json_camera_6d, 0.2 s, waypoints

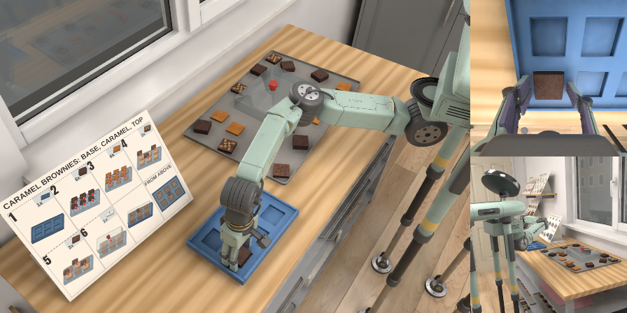R 10 248 1064, 0 67 74, 60 -59 53, 65. Base. Camera 989, 0 -67 -74
{"arm": {"position": [0.010, 0.248, 1.064], "rotation": [-0.796, -0.450, 0.404, 0.605, -0.591, 0.533], "gripper": 0.065}, "base": [0.000, 0.000, 0.000]}

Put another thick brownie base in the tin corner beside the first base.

{"arm": {"position": [0.010, 0.247, 1.064], "rotation": [-0.796, -0.443, 0.411, 0.605, -0.591, 0.534], "gripper": 0.060}, "base": [-0.001, 0.000, 0.000]}
